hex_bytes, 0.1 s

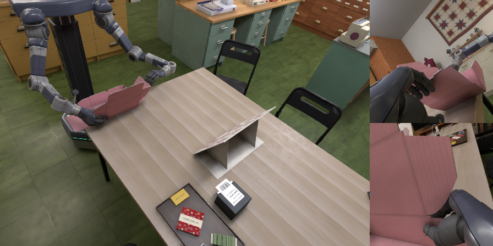R -359 937 918, 64 53 56, 64 4 -77, 0, tips 17 41 123, 21 54 126, 5 51 123, -12 47 121, -28 49 109. L -148 917 1242, -47 58 -66, 34 81 48, 43, tips 15 -18 124, 21 -76 125, 4 -76 125, -12 -76 122, -27 -79 110. Base. Camera 992, 8 71 70, 99 -11 0

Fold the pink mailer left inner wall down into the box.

8057E58027AF800781FFF8008008008008008008008008008008008008008008008008008008008008008C3800800800800800800800800800800800800800800800800800800
